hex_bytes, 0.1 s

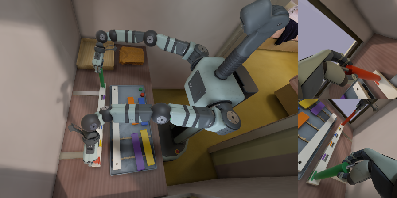R -184 725 628, 0 100 -1, -22 -1 -98, 21, tips 13 22 104, 20 57 105, 5 56 105, -9 34 50. L -134 723 101, 0 100 0, -6 0 100, 22, tips 13 -20 104, 20 -54 105, 5 -55 105, -8 -34 51. Base. Camera 1727, 16 84 51, 98 -19 0

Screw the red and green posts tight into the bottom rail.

800800800800800800EBC8008008008008008008008008008008008007FA805802800800800EA2800800800800800800800800800800800800800800800
